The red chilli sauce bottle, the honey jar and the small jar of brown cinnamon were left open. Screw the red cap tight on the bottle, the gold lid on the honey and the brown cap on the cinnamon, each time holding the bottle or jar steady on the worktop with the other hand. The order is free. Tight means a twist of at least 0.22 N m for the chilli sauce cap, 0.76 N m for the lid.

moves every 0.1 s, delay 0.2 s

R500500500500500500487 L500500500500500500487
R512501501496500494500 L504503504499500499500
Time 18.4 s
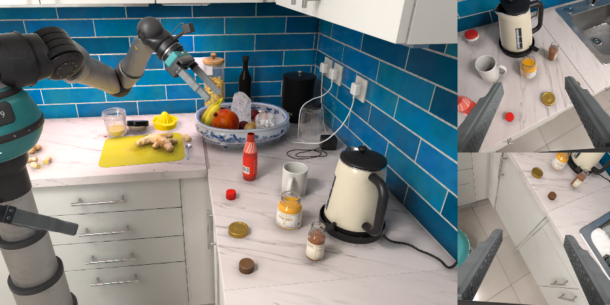C527 R430592358551568553584473454080e342585329 L488577472570565470472487405080e409582524

R530502501489499485500 L510508509498500498500
R546504501479496476500 L516514516498501497500
R555505499469494469500 L521517521497501495500
R554505497461492466500 L524519523496501494500
R547504494455491468500 L525520524496501494500
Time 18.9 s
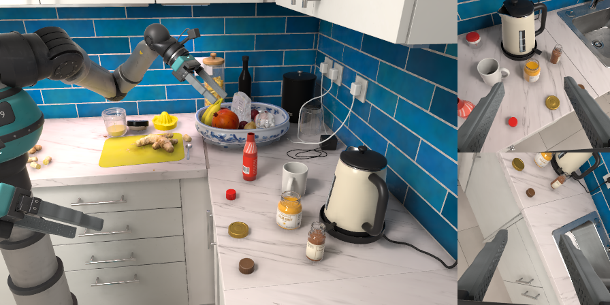C527 R445593359566562541575443466067e346588331 L493581476571562468470486406073e406585523

R538503492451491472500 L525520525496501495500
R532502492449491476500 L525521525496501495500
R526500493448491480500 L526520523496501494500
R521499494447491483500 L527520521497501494500
R518497496447492485500 L530519515498500495500
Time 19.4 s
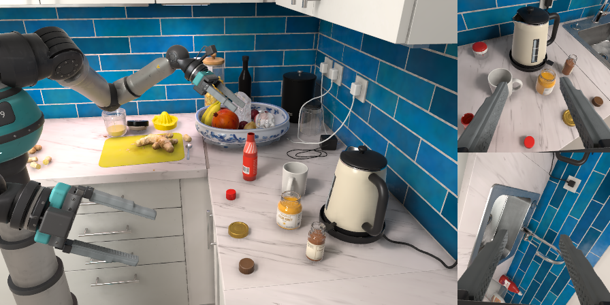C527 R467595355591541509533417544067e351594337 L507592489576552461466481408067e402592519

R516496498448493487500 L533519507498500496500
R514495501449494489500 L532515494500500498500
R513493503450494490500 L529508479502500501500
R511493505452494491500 L523501468503499503500
R510494506454494492500 L516497464504498503500
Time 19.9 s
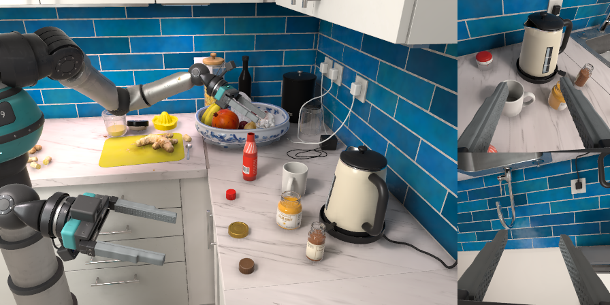C527 R476594355598517494508487599067e353596339 L524601492579545459464480409067e410594515

R509494509455495493500e507497499 L511494462505499504500
R509494512457495493500 L509493461505499505500
R509495513459494493500 L508492461505499505500
R508497514460494494500 L507492461505499505500
R507497515462494494500 L507492461504499505500
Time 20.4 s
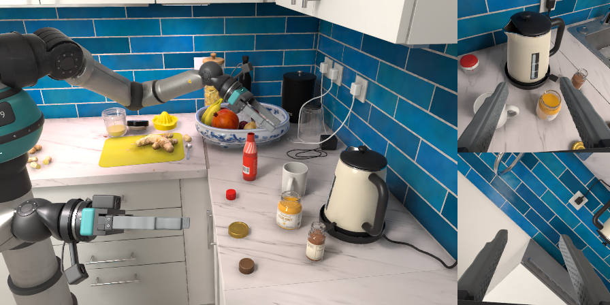C527 R481590359600498499502565576067e357596340 L531599472576555465467486407067e424589513

R507498516463494494500 L508492461504499505500
R507500517464494494500 L508493462505499505500
R507501517465493494500 L507492462505499505500
R506503517465493495500 L507493462504499505500
R506505516466493495500 L507493462504499505500
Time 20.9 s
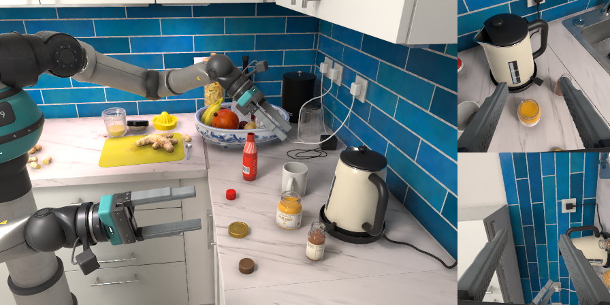C527 R485590368599491514507599515067e361594340 L535595451571564472470492405067e441579508

R506506517466492495500 L507493461504499505500
R505508516466492496500 L507492461505499504500
R505510515465491496500 L507492464504499504500
R505512514465490496500 L506493469503499503500
R505515513463489497500e512497504 L504495478503500502500
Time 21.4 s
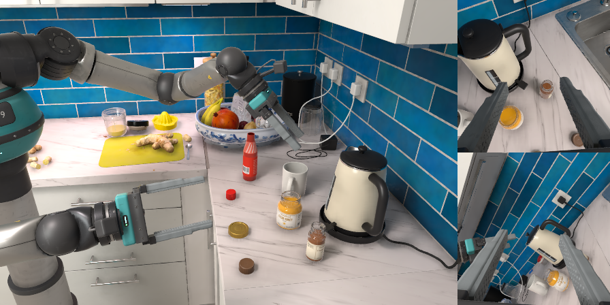C527 R488593377594497533518587454067e366592341 L539591431566573480473498404067e456576489

R505516510462489497500e514489499 L502497487502500501500
R505518505460488498500 L501498494
R506520501458487499500
R505520497461488500500
R504517496468490501500
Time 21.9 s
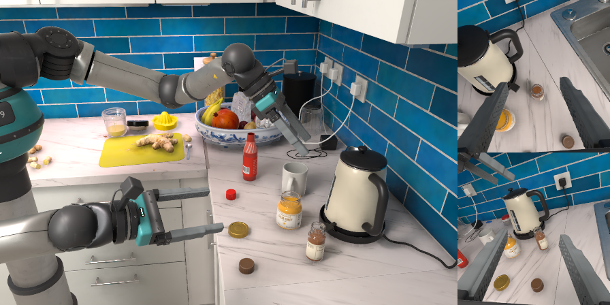C527 R491602382586521546538535414067e373588341 L541589422564575483474500403067e461574476

R502511496479493501500
hold
hold
hold
R500499500500500500500
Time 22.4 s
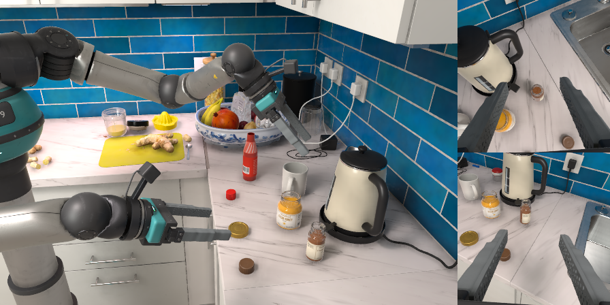C527 R493608380580541545549500413067e379579339 L541589422564575483474500403067e461574476

R500500500
R500504500e500503500 L500503500e500505498
R500509500e500509500 L500509500e500510498
R500515500e500515500 L500516500e500516499
R500520500e500519500 L500520500e500519500
R500525500e500522501 L500524500e499522500
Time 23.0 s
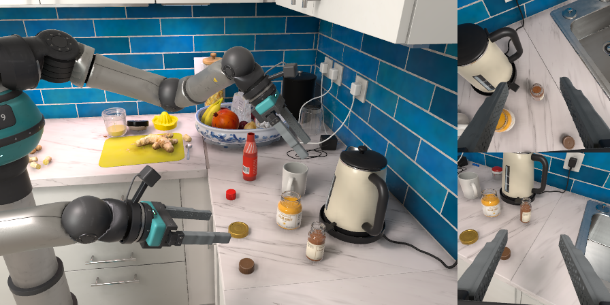C527 R492610381580541545549500413067e379581339 L541591422564575483474500403067e461576476

R500524500e500522502 L500524500e499521501
R500521500e500521501 L500522500e500519500
R501519500e501519500 L500520500e500519500
R500519500e501519500 L500519500e501519499
R500519500e500520500 L500519500e500519500
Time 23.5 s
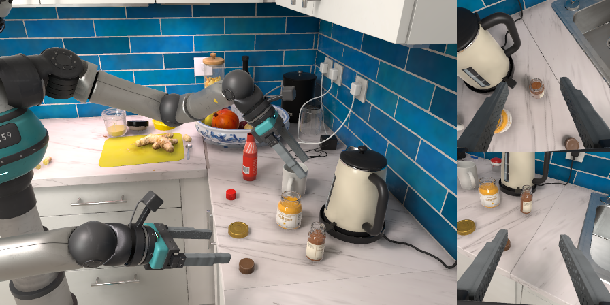C527 R492623381580541545549500413067e379592340 L541604422564575483474500403067e460587476

R500519499e500520500 L500519500e501519500
R500520499e500520500 L500520500e500520500
R500519500e500519500 L500519500e500519499
R500518500e500518500 L499519500e500519499
R500517500e501517499 L500517500e501518500
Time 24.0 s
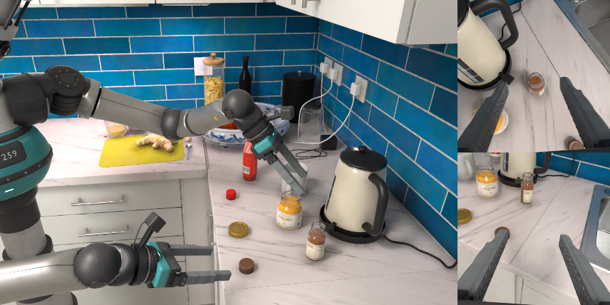C527 R493633380580541545549500413067e379603340 L541615422564575483474500403067e460598476

R500520500e500520500 L500519500e501519500
R500521500e500521500 L500520500e501520500
R500521500e500521500 L500522500e500521499
R500519500e500520500 L500520500e500520499
R500519500e500520500 L500519500e500519500
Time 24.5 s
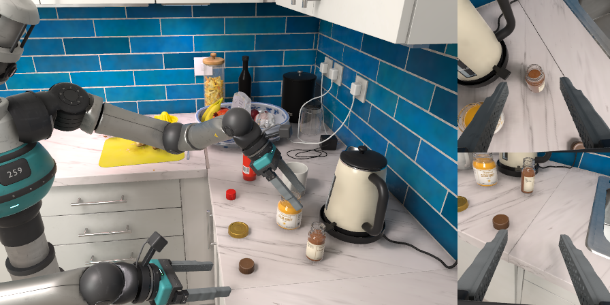C527 R493644380580541545549500413067e379613340 L541625422564575483474500403067e460609476

R500518500e501519499 L500518500e501519500
R500515500e501517498 L500515500e502518498
R500509500e500511498 L500509500e501512498
Re501505500
hold
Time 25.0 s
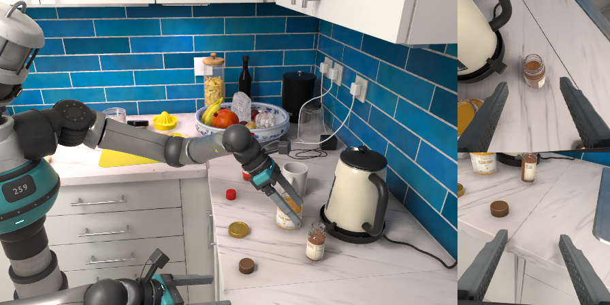C527 R493653380580541545549500413067e379624340 L541634422564575483474500403067e461619476

hold
hold
hold
L505514499501500503500
L512529497501500505500
L521537494501500504500
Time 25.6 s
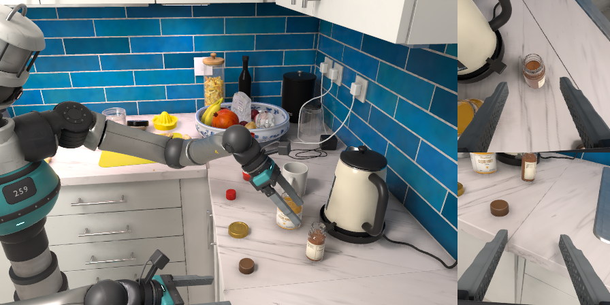C527 R493653380580541545549500413067e379625339 L541635422564575483474500403067e461620476

L526538493
L523532494
L518524495
L513516497
L509511498
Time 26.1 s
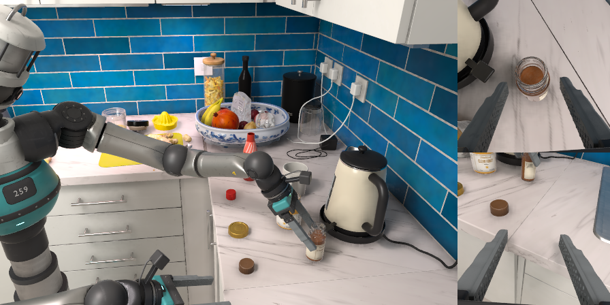C527 R493654380580541545549500413067e379625339 L552653419559579484474500403067e462621466

L505506499
L502502499
hold
hold
L500500500500500500460
L500500500500500500460
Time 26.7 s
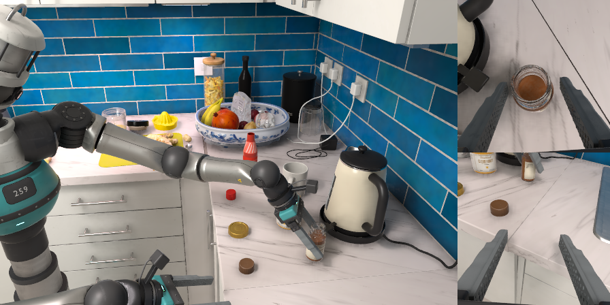C527 R493653380580541545549500413067e379625339 L555657418560578484474500403067e462620462

L500500500500500500460
L500500500500500500460
L500500500500500500460
L500500500500500500490
L499499499500500500490
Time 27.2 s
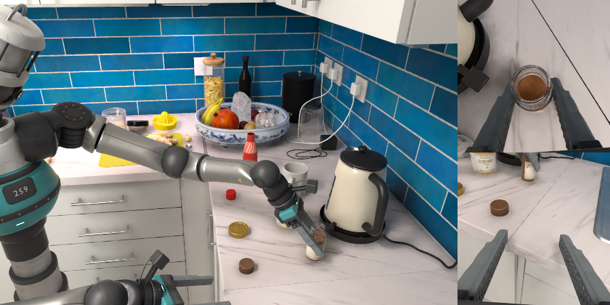C527 R493654380580541545549500413067e379625339 L556657418560578484474500403043e462620462

L493493493500501500490
L487488485500502500500
L480494475500502500500
L474505468500503500500e498505500
L472511465500504500500e497506500
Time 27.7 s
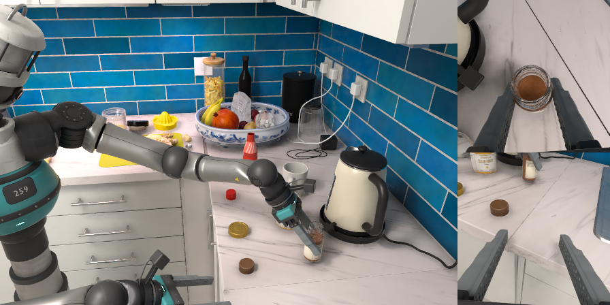C527 R493654380580541545549500413067e379625339 L553655415560578483473500404043e462621462

L472512467500504501500
L469511466499504501500
L466512468500504501500
L461510473500505502500
L457506479500505502500
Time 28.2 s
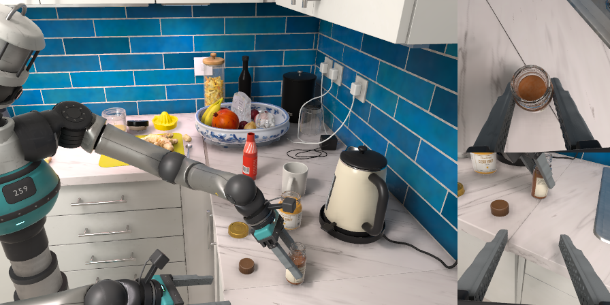C527 R492653381580541545549500413067e379625340 L538657398559578479467500406043e460625461

L456499489501505502500
L458493495501506502500
L466492499500505501500
L476498500500503500500
L488505500500502500500
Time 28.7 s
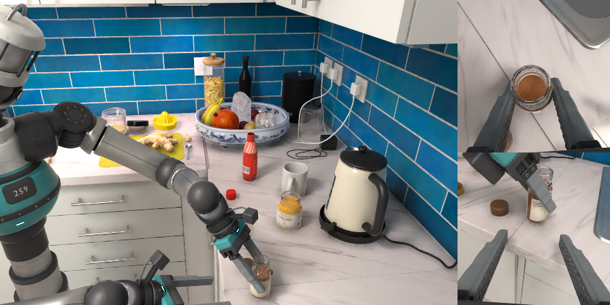C527 R493654380580541545549500413067e379625340 L516656389556579474458500409043e457630463

L496508500
L500505500
hold
hold
L500500500
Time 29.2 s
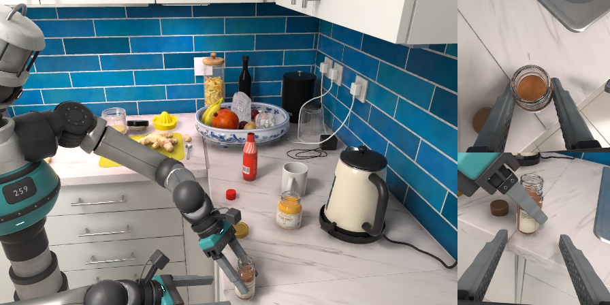C527 R492653380580541545549500413067e379625340 L509657389555578472455500411043e456631466

hold
hold
hold
L500500500500500500522
hold
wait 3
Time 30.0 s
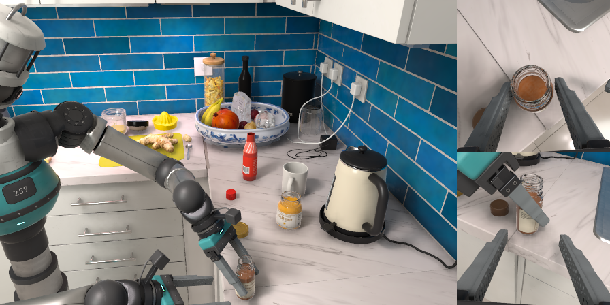C527 R493654380580541545549500413067e379625340 L509657389555579472455500411059e456631466

L493490504
L483478509
R502497502 L475465514500497501500e507487509
R504492505 L471458517500492502500e514472510
R508486509 L472455523499481503500e518462503
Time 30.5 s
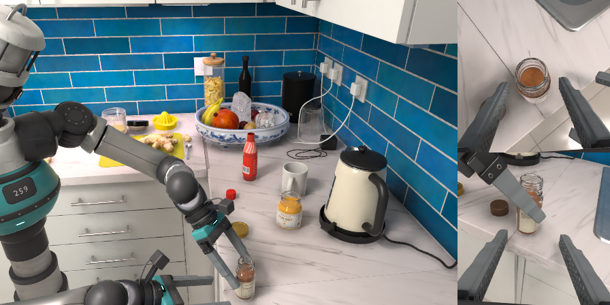C527 R493654380580541545549500413067e379625340 L506653390555578472455500411065e456631468

R510481512 L474457528498469504500e518459492
R508485509 L481466526497465503500e518449491
R503494504 L489476521497466501500e516437497
L494483520496465501500e510438497
R500499500 L500493519490462504500e504458499
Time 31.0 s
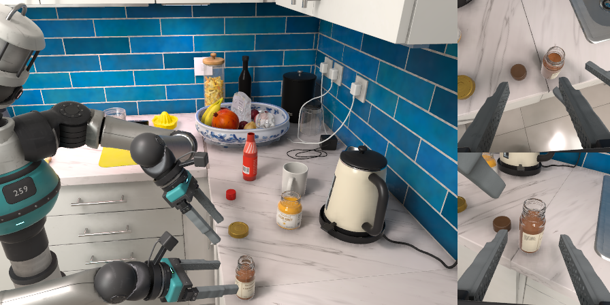C527 R496647385580541545549500413067e384621341 L492631402559580492492496400065e465611468

Re500500500 L507504515484458508500e501475502
Re499500500 L517520509480458514500e499484507
L524532502477459519500e499495507
L527539499477459522500e500509502
L527540497480460523500
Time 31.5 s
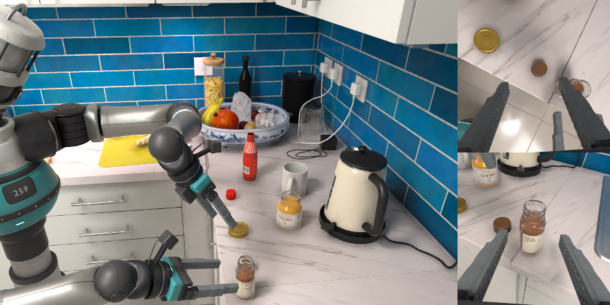C527 R496646385580541545549500413067e384621341 L496633411541590514567480429065e467590469

L524535497485465520500
L518527497490473516500
L510515498495485509500
hold
hold
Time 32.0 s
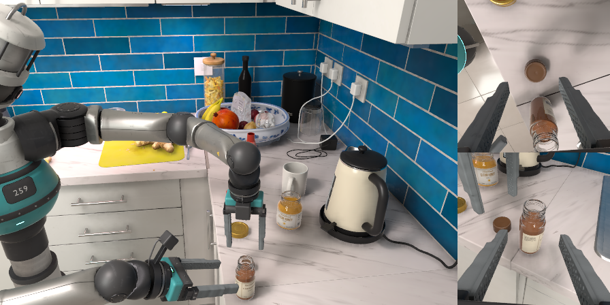C527 R496646385580541545549500413067e384621341 L508650410501600500599499488065e468596465

hold
R510513507 L501514500500500500497
R520525513 L501527500500500500497
R526525517 L501531501
R526516515500500500500 L501525500
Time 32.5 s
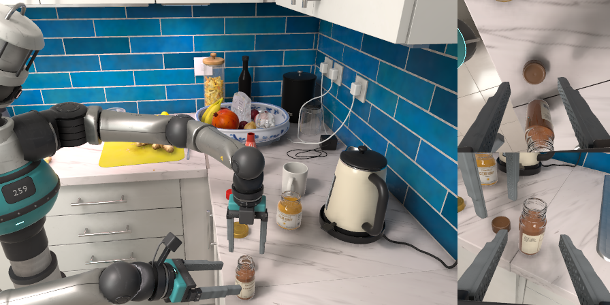C527 R499650387579541545549500413067e385622343 L508654409500600500599500489062e468597463

R521511513 L500520500
R515507509 L500515500
R508504504 L500508500
hold
L500500500
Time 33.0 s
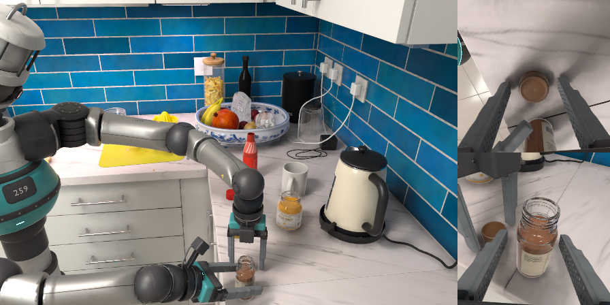C527 R510657394579540545550500413067e396624358 L508666409500600500599500489062e467603463

hold
R500500500500500501460 L500500500500500500460
R500500500500500501460 L500500500500500500460
R500500500500500500460 L500500500500500500460
R500500500500500500460 L500500500500500500460
R500500500500500500460 L500500500500500500460
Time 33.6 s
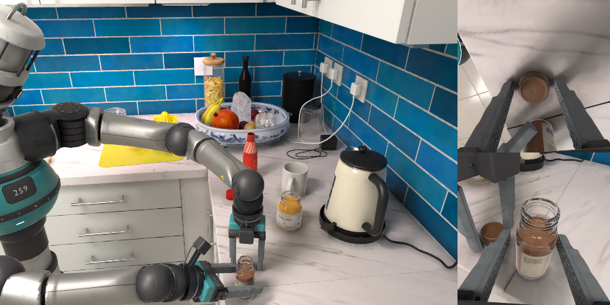C527 R511657394579541545549500413060e397624359 L508666409500600500599500489054e467603463

R500500500500500500490
R500500500500500500490 L500497500
R500500500500500500490 L500484500
L500469500
L500455500
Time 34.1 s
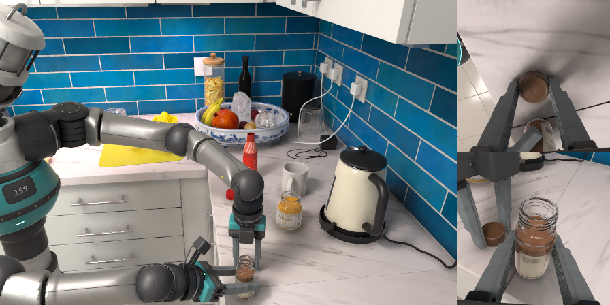C527 R511657394579541545549500413042e397624359 L508666409500600500599500489038e467603463

L500446499
L499444493500498501500
L498450485500494501500
L498468468500488500500
L498487454501483500500
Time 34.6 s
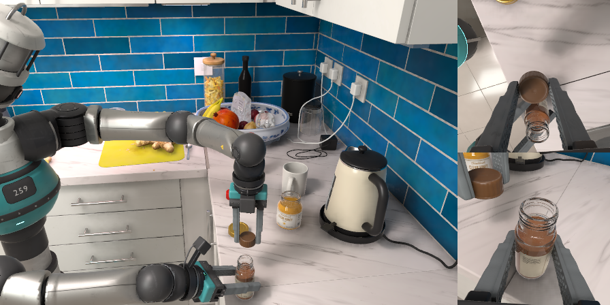C527 R511657394579541545549500413042e397624359 L508642408500600499600500490038e468593461

L498499454501483500500
L498503464500487499500
L499503482499493499500
hold
hold
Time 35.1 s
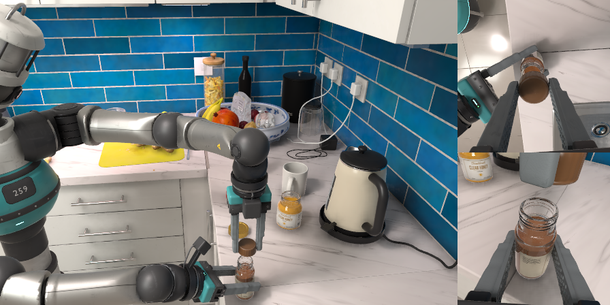C527 R511657394579541545549500413042e397624359 L507634388500600500599500516038e464587439

L500500500500500500500
hold
hold
L500504505
L499507509
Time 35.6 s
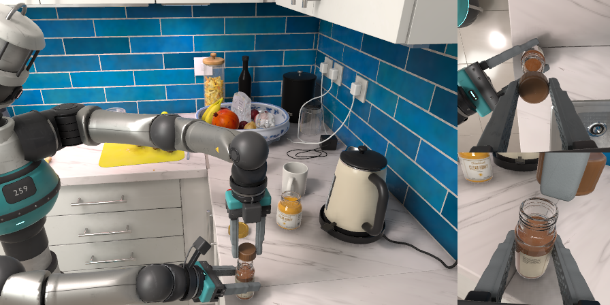C527 R511657394579541545549500413042e397624359 L507634387500600500598500518038e463587437

L499509509
L498510506
L499511503
L500511502
L500510501
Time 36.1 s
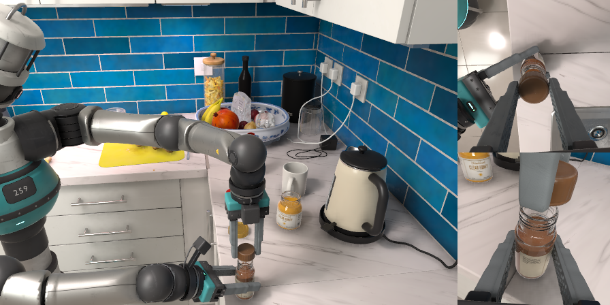C527 R511657394579541545549500413042e397624359 L506637390500600500598500518038e465589443

L500509500
L500506500
hold
hold
L500500500
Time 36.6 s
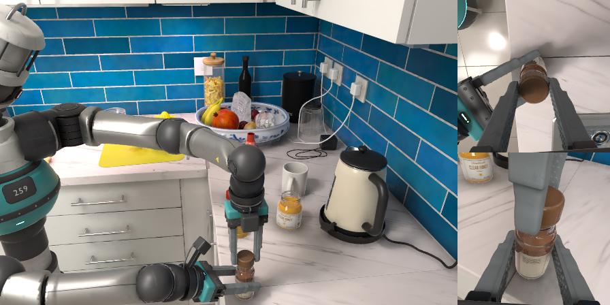C527 R511657394579541545549500413042e397624359 L506642391500600500598500518038e466592444

L500501500
L500503500
L500504500
L500503500
L500503500
L500503500500502500500
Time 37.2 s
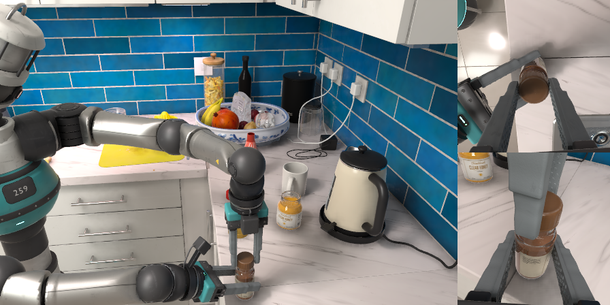C527 R511657394579541545549501413042e397624359 L506644391500600500598500518038e466593444

L500504500500513500500
L500504500501527500500
L500504500501538500500
L500504500501545500500
L500504501501548500500
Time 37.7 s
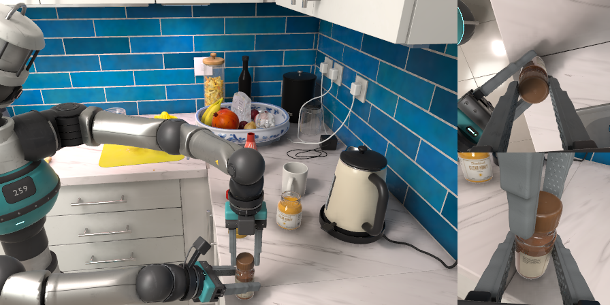C527 R511657394579541545549501413042e397624359 L506644390501600500600499499038e466593444

L500504501501549500500
L500503501501549500500
L500504501501549500500
L500504501501548500500
L500503501501548500500
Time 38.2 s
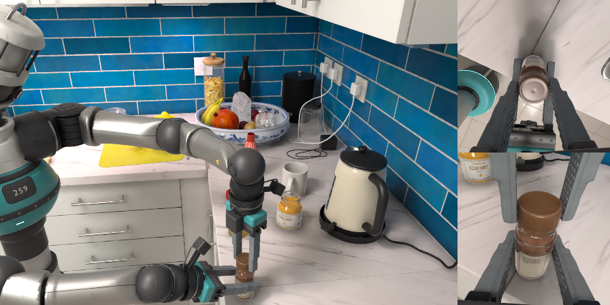C527 R510657394579541545549501413042e397624359 L506644390500600499557499418038e466592444

L500504501501549500500
L500504501501549500500
L500504501501549499500
L500504501501548499500
L500504501501549500500
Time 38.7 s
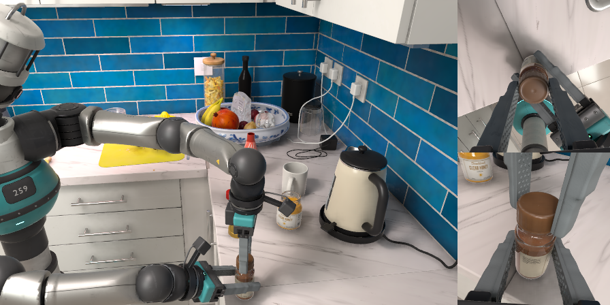C527 R510657394579541545549501413042e397624359 L506644390500600499472499404038e466592444

L501504501501549500500
L500504501501548499500
L500504501501548499500
L501504501501549499500
L501504501501549500500
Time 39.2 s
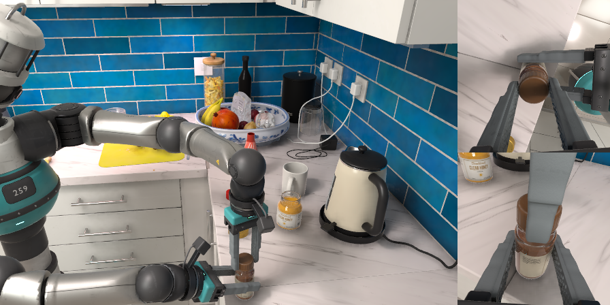C527 R510657394579541545549500413042e397624359 L506644390500600499408500461038e466591444

L501504501501548499500
L501504501501548499500
L501504500500549499500
L501504500500549500500
L501504500500548499500
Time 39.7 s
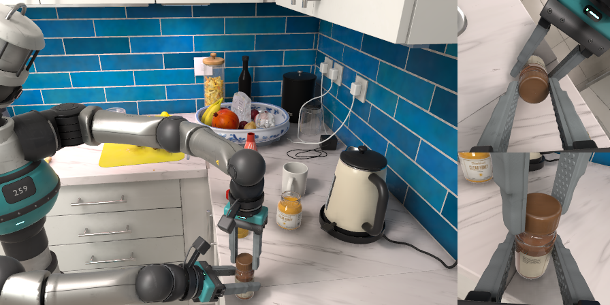C527 R510657394579541545549500413042e397624359 L506644390500600500408500540038e466591444

L501504500500544499500
L501504500500540500500
L501503500500533500500
L501503500500526499500
L500503500500516500500
